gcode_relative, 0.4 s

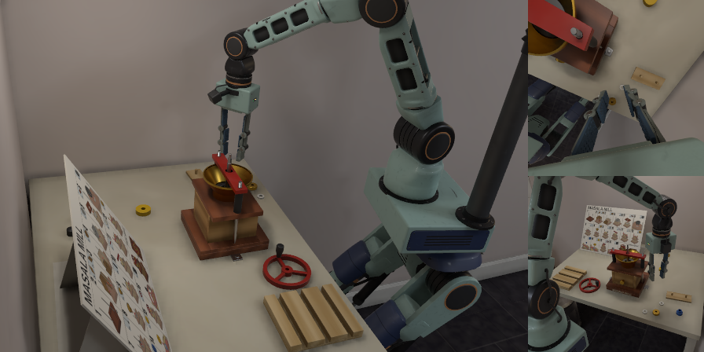R 460 -160 146, 0 1 -100, 83 -56 -1, 36. Camera 648 1057 783, -19 -85 -50, -98 16 11

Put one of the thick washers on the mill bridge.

G91 G1 X-5.9 Y-31.3 Z-59.6 A0.0 B0.1 C-9.1 S35.7
